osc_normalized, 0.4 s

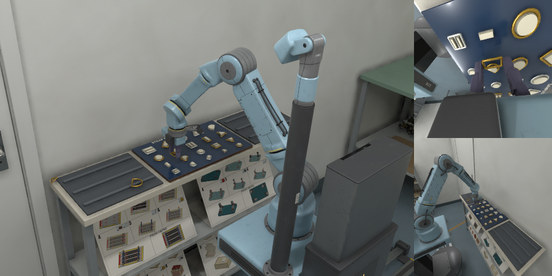R 530 117 898, 0 0 -100, 100 -3 0, 33. Base. Camera -662 1002 1847, 65 -56 -51, -64 -77 3

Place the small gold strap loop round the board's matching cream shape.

[-0.008, 0.180, -0.107, -0.005, 0.000, 0.018, 0.37, 0.000, 0.000, 0.000]
